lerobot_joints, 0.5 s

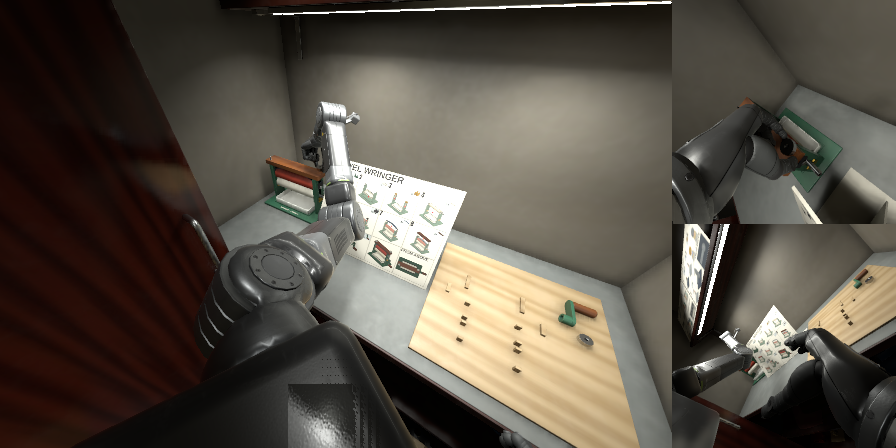R joints -31 12 -3 138 -86 58 -163, 197 -21 182, -28 96 6, 96 27 3, 96, tips 15 -12 123, 21 106 124, 4 106 125, -13 107 122, -28 104 102. L joints 55 37 47 70 -42 -93 22, 317 773 209, 2 -1 -100, 14 -99 1, 20, tips 15 -23 125, 16 -71 125, 6 -44 74, -10 -40 66, -21 -40 59. Torso joints 391. Base. Head 63 41. Camera 27 78 591, 34 67 -66, 89 -45 0
{"right_j1.pos": -31.4, "right_j2.pos": 12.3, "right_j3.pos": -2.7, "right_j4.pos": 138.3, "right_j5.pos": -85.9, "right_j6.pos": 57.8, "right_j7.pos": -163.3, "right_grip.pos": 100, "right_thumb_x.pos": 15.0, "right_thumb_y.pos": -12.0, "right_thumb_z.pos": 123.1, "right_index_x.pos": 21.1, "right_index_y.pos": 105.7, "right_index_z.pos": 124.2, "right_middle_x.pos": 4.0, "right_middle_y.pos": 106.3, "right_middle_z.pos": 125.3, "right_ring_x.pos": -12.5, "right_ring_y.pos": 106.7, "right_ring_z.pos": 121.6, "right_little_x.pos": -28.1, "right_little_y.pos": 104.4, "right_little_z.pos": 102.2, "left_j1.pos": 55.0, "left_j2.pos": 36.7, "left_j3.pos": 47.3, "left_j4.pos": 70.1, "left_j5.pos": -42.4, "left_j6.pos": -93.1, "left_j7.pos": 21.6, "left_grip.pos": 20, "left_thumb_x.pos": 15.1, "left_thumb_y.pos": -22.7, "left_thumb_z.pos": 124.5, "left_index_x.pos": 15.5, "left_index_y.pos": -71.0, "left_index_z.pos": 125.0, "left_middle_x.pos": 6.2, "left_middle_y.pos": -43.5, "left_middle_z.pos": 73.9, "left_ring_x.pos": -9.8, "left_ring_y.pos": -40.4, "left_ring_z.pos": 66.2, "left_little_x.pos": -21.2, "left_little_y.pos": -39.6, "left_little_z.pos": 59.1, "t1.pos": 391.3, "forward.pos": 0.0, "left.pos": 0.0, "turn_left.pos": 0.0, "pan.pos": 63.0, "tilt.pos": 41.3}

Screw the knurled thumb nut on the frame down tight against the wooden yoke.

{"right_j1.pos": -31.4, "right_j2.pos": 12.3, "right_j3.pos": -2.6, "right_j4.pos": 138.3, "right_j5.pos": -85.8, "right_j6.pos": 57.8, "right_j7.pos": -163.3, "right_grip.pos": 100, "right_thumb_x.pos": 14.9, "right_thumb_y.pos": -12.0, "right_thumb_z.pos": 123.1, "right_index_x.pos": 21.1, "right_index_y.pos": 105.6, "right_index_z.pos": 124.2, "right_middle_x.pos": 3.9, "right_middle_y.pos": 106.3, "right_middle_z.pos": 125.3, "right_ring_x.pos": -12.6, "right_ring_y.pos": 106.7, "right_ring_z.pos": 121.6, "right_little_x.pos": -28.2, "right_little_y.pos": 104.3, "right_little_z.pos": 102.2, "left_j1.pos": 70.0, "left_j2.pos": 40.9, "left_j3.pos": 38.9, "left_j4.pos": 42.1, "left_j5.pos": -63.7, "left_j6.pos": -101.6, "left_j7.pos": 67.5, "left_grip.pos": 20, "left_thumb_x.pos": 15.0, "left_thumb_y.pos": -22.8, "left_thumb_z.pos": 124.5, "left_index_x.pos": 14.9, "left_index_y.pos": -69.9, "left_index_z.pos": 125.0, "left_middle_x.pos": 6.3, "left_middle_y.pos": -43.7, "left_middle_z.pos": 73.1, "left_ring_x.pos": -9.8, "left_ring_y.pos": -40.4, "left_ring_z.pos": 66.2, "left_little_x.pos": -21.1, "left_little_y.pos": -39.2, "left_little_z.pos": 59.6, "t1.pos": 391.3, "forward.pos": 0.0, "left.pos": 0.0, "turn_left.pos": 0.0, "pan.pos": 63.0, "tilt.pos": 41.3}
